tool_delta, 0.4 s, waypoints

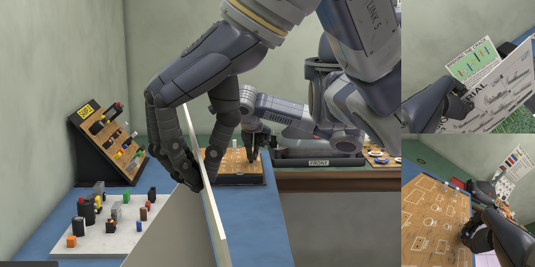R 139 473 1729, 1 99 10, 36 -10 93, 2, tips 14 38 124, 25 55 126, 6 54 125, -11 43 56, -22 42 51. L -6 153 521, 6 99 8, 100 -6 -7, 0, tips 16 -39 124, 21 -52 125, 5 -50 124, -12 -48 122, -28 -50 109. Base. Camera 531, -1 22 97, 100 3 0

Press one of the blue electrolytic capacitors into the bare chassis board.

R501500500500501500505t500497500i500503500m500503500r500500500l500500500 L500500500500500500500t502466482i498524486m500509495r500504498l500500500 B500500500
